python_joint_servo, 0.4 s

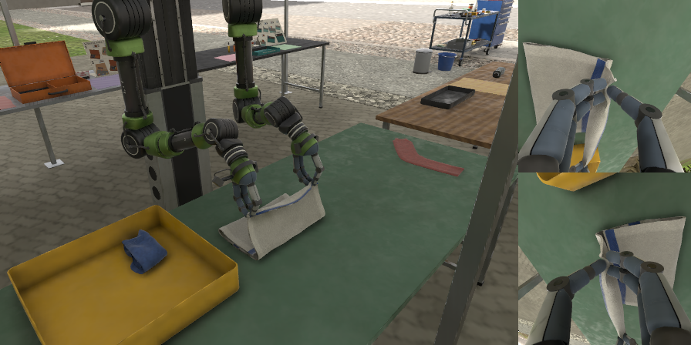R joints -14 -8 120 -20 -60 -155, 515 -153 135, 26 0 -97, -96 15 -26, 0, tips 0 -6 141, 12 10 145, -12 9 144. L joints -24 -5 116 -27 -63 -147, 518 94 135, 26 0 -97, 96 13 26, 0, tips 0 12 146, 12 -5 146, -12 -5 146. Torso joints 676. Base. Camera 1155 -709 705, -65 60 -47, 69 73 -3
right.servo_j([-0.252, -0.140, 2.090, -0.349, -1.049, -2.701])
right.gripper.move(0.000)
right.move_thumb(0.000, -0.006, 0.141)
right.move_index(0.012, 0.010, 0.145)
right.move_middle(-0.012, 0.009, 0.144)
left.servo_j([-0.412, -0.081, 2.033, -0.468, -1.105, -2.559])
left.gripper.move(0.000)
left.move_thumb(0.000, 0.012, 0.146)
left.move_index(0.012, -0.005, 0.146)
left.move_middle(-0.012, -0.005, 0.146)
torso.move(0.676)
base.move(0.000, 0.000, 0.000)

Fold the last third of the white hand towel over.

right.servo_j([-0.374, -0.452, 2.148, -0.628, -0.762, -2.362])
right.move_thumb(0.000, 0.008, 0.134)
right.move_index(0.012, -0.003, 0.139)
right.move_middle(-0.012, -0.003, 0.139)
left.servo_j([-0.591, -0.368, 2.093, -0.786, -0.920, -2.173])
left.move_thumb(0.000, -0.014, 0.132)
left.move_index(0.012, 0.012, 0.138)
left.move_middle(-0.012, 0.013, 0.137)
